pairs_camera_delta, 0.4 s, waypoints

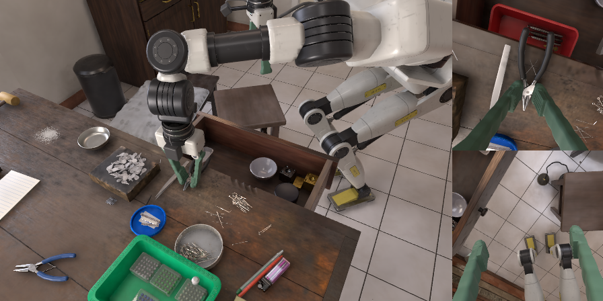R 99 -281 953, 5 69 72, -25 -69 68, 124. L -93 71 784, 5 70 72, 93 24 -30, 15. Camera 762, -5 -69 -72

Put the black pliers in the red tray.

R: position x=+0 y=+0 z=+0 rotation rx=-0.1 ry=-0.1 rz=+0.2 | L: position x=+0 y=-10 z=-9 rotation rx=+0.2 ry=-0.2 rz=-0.3 grip=-15
